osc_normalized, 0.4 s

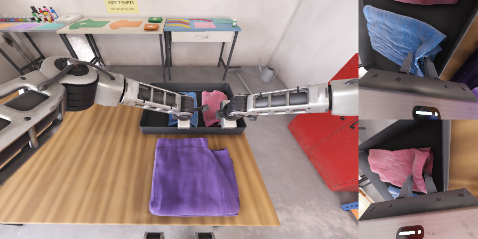R 547 -198 44, 50 0 -87, -87 0 -50, 30. L 545 -18 44, 50 0 -87, -87 1 -50, 30. Base. Head 0 48. Camera 119 0 521, 67 0 -74, 0 -100 0

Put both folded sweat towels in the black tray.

[-0.023, 0.000, 0.031, 0.000, 0.021, 0.001, 0.46, -0.021, -0.001, 0.032, 0.000, 0.021, -0.001, 0.45, 0.000, 0.000, 0.000, 0.000, 0.000]
